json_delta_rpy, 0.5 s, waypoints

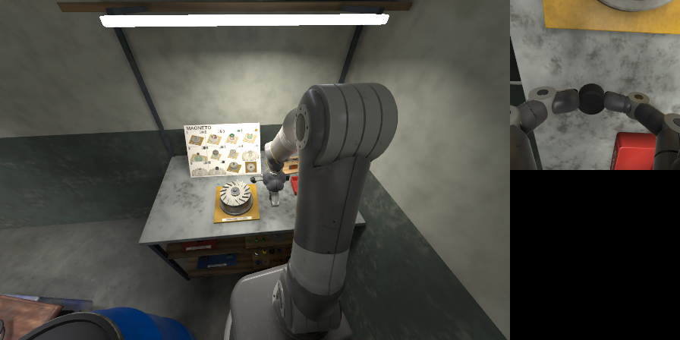R 472 -64 82, 0 1 -100, 99 -16 0, 23, tips 0 -28 157, 30 126 155, 0 19 160, -30 126 155. Camera 19 137 752, 69 -18 -70, -25 -97 0

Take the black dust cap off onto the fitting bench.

{"arm": {"position": {"x": -13.2, "y": -32.8, "z": -64.6}, "rotation": {"roll": -0.3, "pitch": 0.0, "yaw": -9.4}, "grip": 0.06, "thumb": {"thumb_x": 0.0, "thumb_y": 17.7, "thumb_z": -8.5}, "index": {"index_x": 0.0, "index_y": 0.2, "index_z": -0.2}, "middle": {"middle_x": 0.0, "middle_y": -27.1, "middle_z": -16.2}, "ring": {"ring_x": 0.0, "ring_y": 0.2, "ring_z": -0.2}}}
